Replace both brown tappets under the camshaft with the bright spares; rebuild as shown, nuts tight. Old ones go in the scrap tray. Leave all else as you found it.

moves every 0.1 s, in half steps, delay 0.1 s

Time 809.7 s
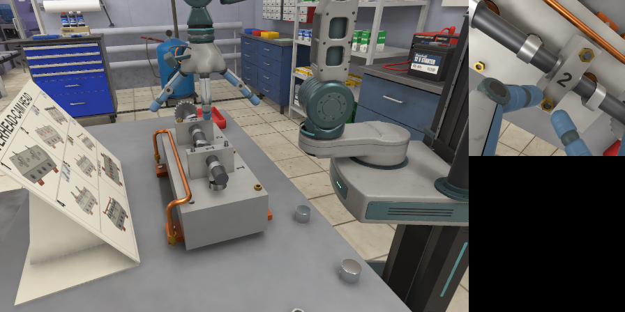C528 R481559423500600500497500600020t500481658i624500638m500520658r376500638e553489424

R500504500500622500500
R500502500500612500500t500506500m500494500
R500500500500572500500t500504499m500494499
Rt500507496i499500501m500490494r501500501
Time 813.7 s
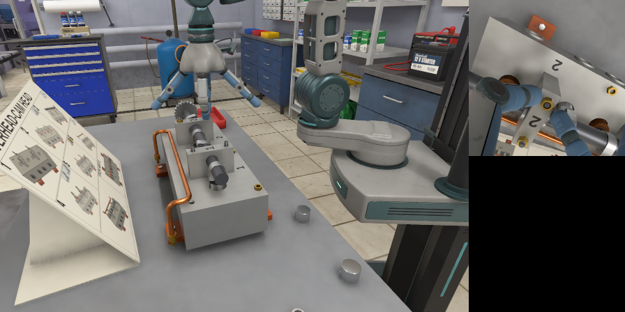C528 R481559424500600500491500400021t500480658i624500638m500520657r377500639e551489440

R500500500500620500500
R500500498500622498500
R500500498498622498500
R500500502500622500500
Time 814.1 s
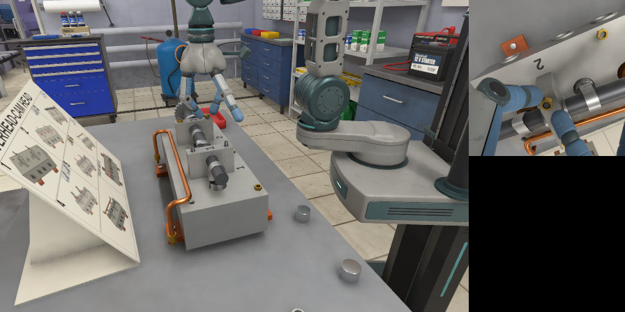C528 R481559423499600500423500436020t500481658i624500638m500520657r376500638e552489436

R500500502500620500500
R500500498500620500500
R500500500500622500500
R500500500500622500500
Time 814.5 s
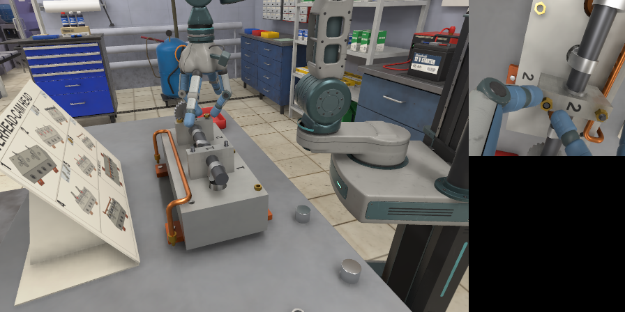C528 R481559423500600500405500531020t500481658i624500638m500520657r376500638e552489431

R500500500500620500500
R500500500500620500500
R500500500500622500500
R500502500500622500500e503500482
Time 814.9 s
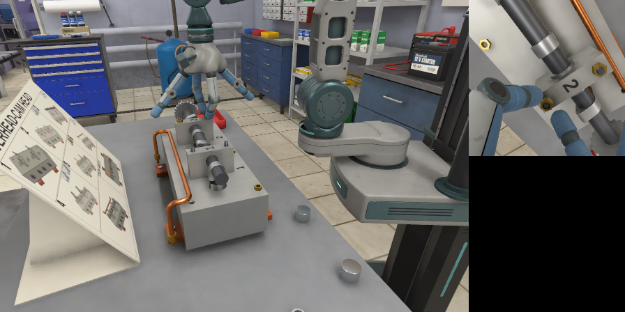C528 R481559423500600500464500593020t500481658i624500638m500520657r376500638e553489426

R500504500500622500500
R500504502500620500500t500505500m500495500
R500502500500620502500
R500500498500594502500t500505500
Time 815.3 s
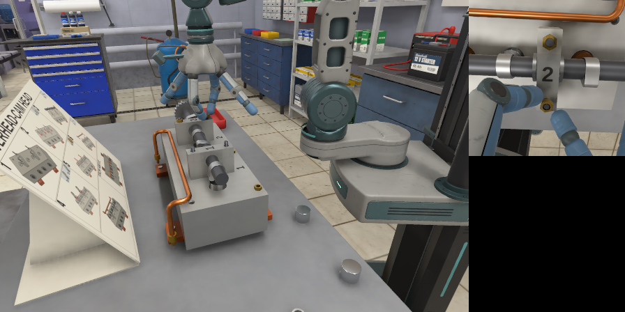C528 R481560424500600500551500586018t500482658i624500638m500519657r376500638e552489421

R502500500500548500500t500505500m500495500
R500500500t500501500m500499500
Rt500513492i498500502m500481489r502500501
Rt500524483i495500504m500465474r505500504
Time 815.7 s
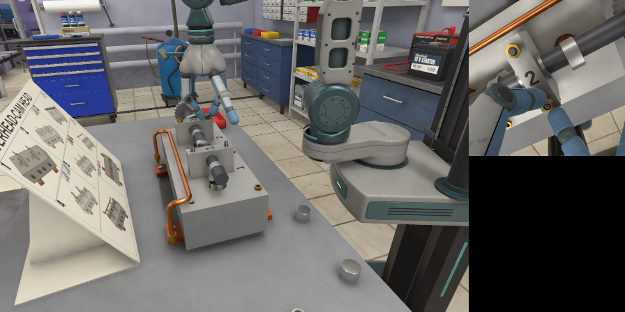C528 R481560423500600500583500556010t500486659i624500638m500515658r376500638e553489418

R500500500500490500500t500531475i493500506m500455459r507500506
R500506500500450500500t500524482i493500506m500462466r507500505
R500508500500404500500i493500505m500464467r507500505
R500508500500382500500t500524482i493500505m500463466r507500505
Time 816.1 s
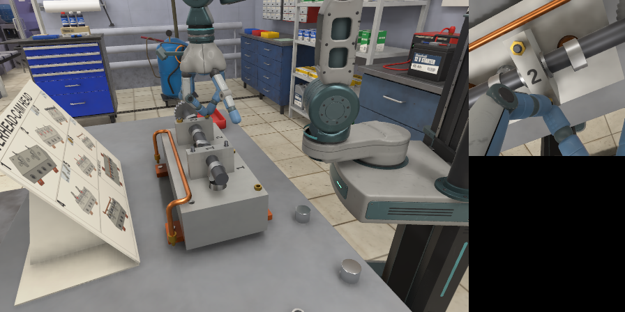C528 R481559423500600500574500568000t500493653i618500643m500507654r382500643e553489419

R500508500500376500500i493500505r507500505
R498508500500376500500i493500505r507500505
R498508500500376500500i493500505r507500504
R498508500500376500500i494500504r507500504
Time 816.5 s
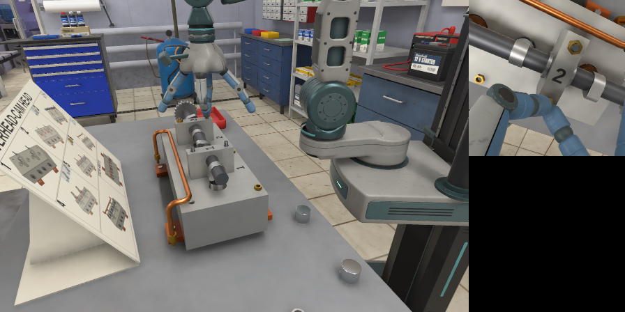C528 R481559423499600500495500600000t500493653i610500649m500508654r390500649e553489424

R498508500500376498500i497500502r508500504
R498508500500376498500
R498508500500376500500t500524481r506500503
R498508500500376500500e496500532
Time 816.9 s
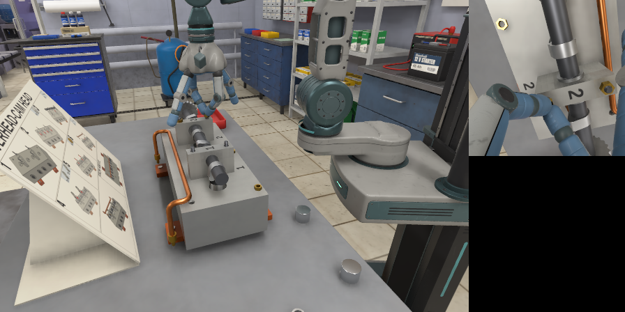C528 R481559424500600500419500559000t500493653i605500653m500508654r399500654e553489429

R498508498500376500500
R498508498500376500500
R498508498502376500500
R500508498502376500500
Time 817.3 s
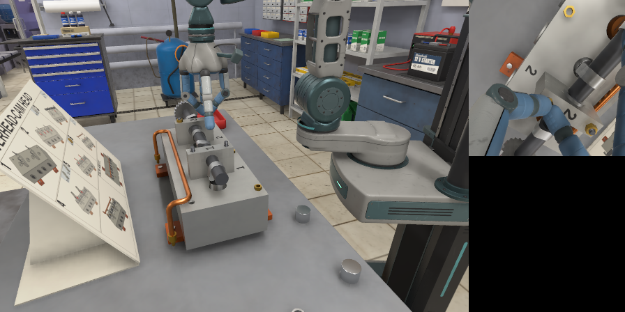C528 R481559424500600500401500484000t500493653i605500653m500508654r402500655e552489435

R500508498500376500500
R500508498500376500500
R500510498500376500500
R500510498502376500500
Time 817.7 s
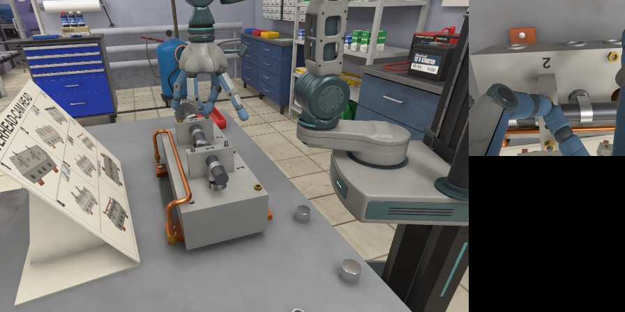C528 R481559424499600500461499408000t500493653i605500653m500508654r402500655e551489440

R500510498502376500500
R500510498502376500500
R500508500500376498500t500524482i501500499
R500508500500376498500t500516489i506500496m500472478r493500497
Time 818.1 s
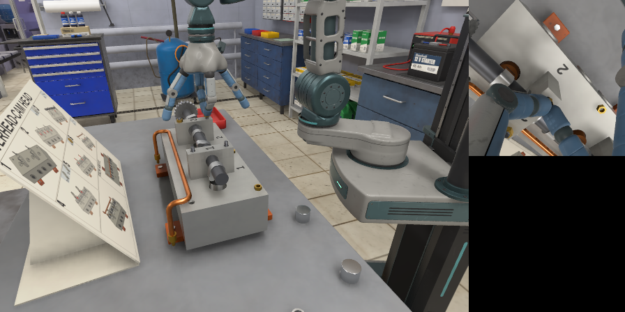C528 R481559424499600500547500412000t500493653i605500653m500507654r402500655e550489443

R500504500500392500500t500501499i513500490m500493495r482500490
R502498500500470502500t500489504i516500488m500510503r480500487
R500490500500556500500t500487505m500512504r484500489
R500490500500600500500t500489504i509500493r491500493
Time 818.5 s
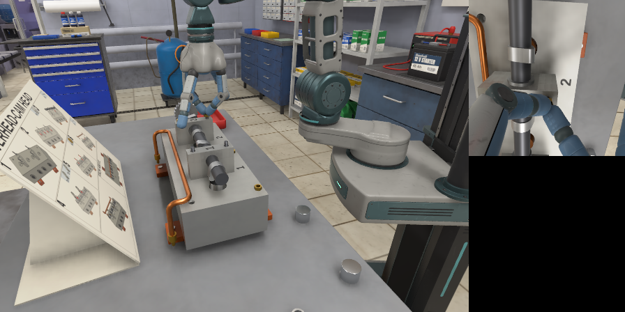C528 R481559423500600500590500456000t500491654i615500645m500508654r388500648e550490445

R500496498500608500500r494500494
R500500500500608500500r495500495
R500500500500608500500
R500502500500608498500
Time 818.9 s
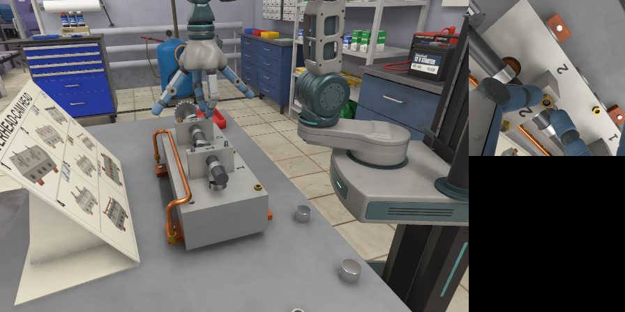C528 R481557423499600500535500406020t500480658i624500638m500519657r378500640e551489442

R500504500500608498500t500506500m500495500
R500502500500608500500
R500500500500600500500t500506500m500495500
R500500500500564500500t500506500m500495500
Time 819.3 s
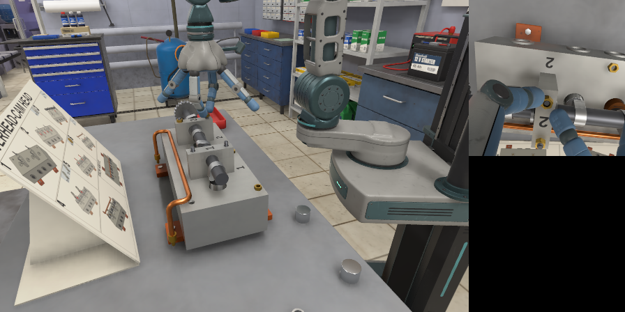C528 R481558423500600500457500410013t500484658i624500638m500516658r376500638e551489439

Rt500506500m500495500
Rt500506500m500495500
Rt500500499m500494500
Rt500503499m500498499
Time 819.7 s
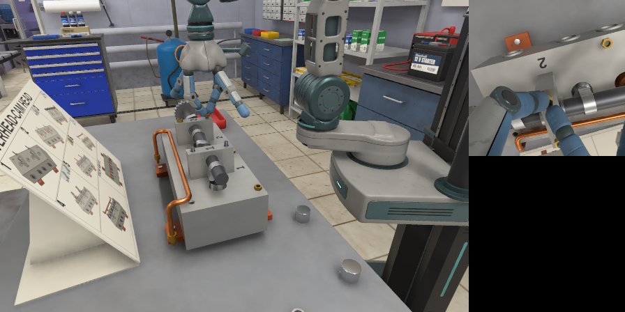C528 R481558424500600500434500425001t500491658i624500638m500511658r376500638e551489438

Rt500516491i498500502m500479486r502500502
Rt500528482i495500504m500464470r505500505
R500500500500474500500t500533474i493500506m500457458r507500506
R500500500500426500500t500532474i493500506r507500506
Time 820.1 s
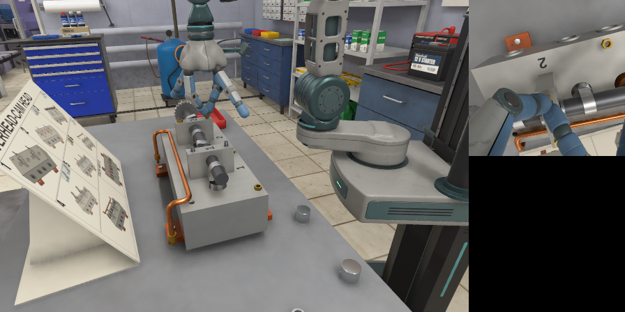C528 R481558424500600500436500424000t500493657i621500641m500507657r379500641e551489438

R500500500500392500500i493500505r507500505
R500500500500380500500i493500505r507500505
R500498500500378500500i493500505r507500505
R500498498500378500500i493500505r507500505
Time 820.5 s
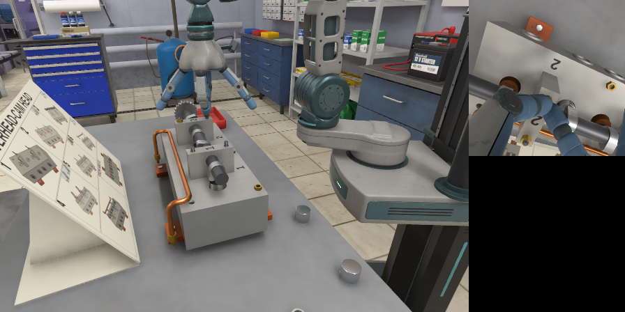C528 R481558424500600500507500400000t500494656i613500647m500507656r387500647e551489441

R500500498500380500500i493500505r507500505
R500500500500380500500i494500504
R500496500500406502500i497500502r502500501
R500494500500452500500i500500499r498500499
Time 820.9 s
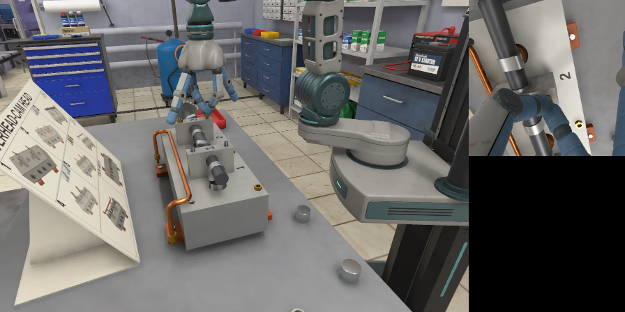C528 R481558424500600500581500441000t500494656i605500653m500507657r394500652e550489444

R500488500i501500499r498500499
R500482500i499500500r500500499
R500482500i495500502r499500499
Rr500500499
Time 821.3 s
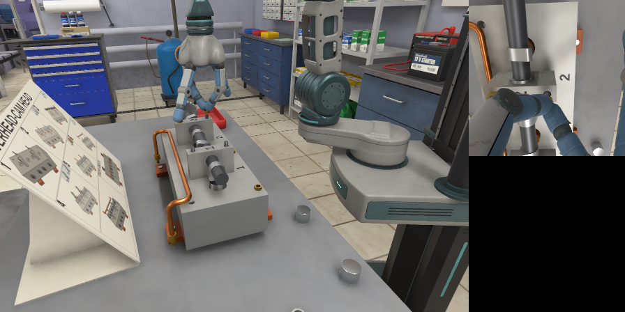C528 R481555423500600500587500452000t500494656i605500652m500507657r394500652e550489444

R500498500i495500502r505500502
Ri496500502r506500503
Rr508500504
R502500498500508500500r506500503
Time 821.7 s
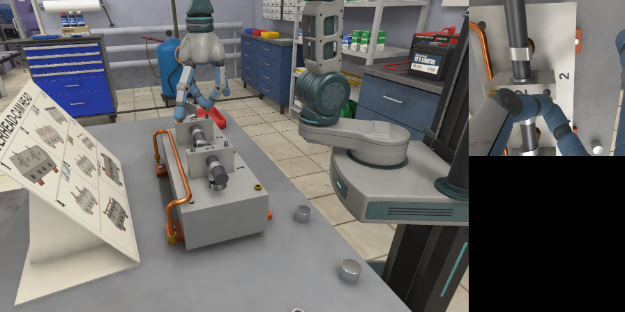C528 R481554423500600500587500451000t500494656i598500655m500507657r397500653e550489444

R509500489500548500500
R519500479498590500500
R524500473500610500500
R526500472500614500500
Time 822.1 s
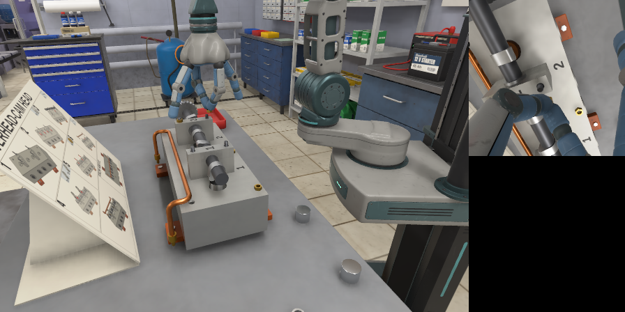C528 R483554421500600500558500419000t500494656i597500656m500507657r402500655e552489443

R526500472500614500500
R524500473500614500500
R524500473498614498500
R524500473498614498500
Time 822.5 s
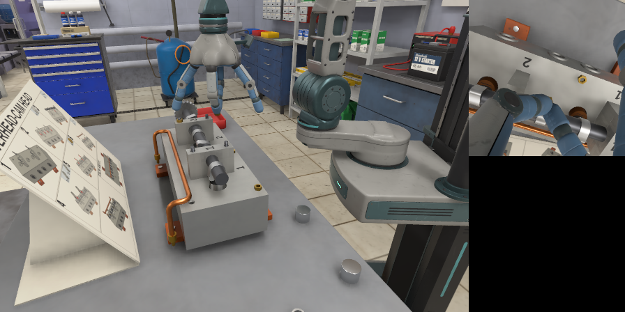C528 R488554415499600500489500401000t500494656i597500656m500507657r402500655e557489440

R525506475500614498500
R523514477500610498500
R517528481500590500500
R509542489500566500500
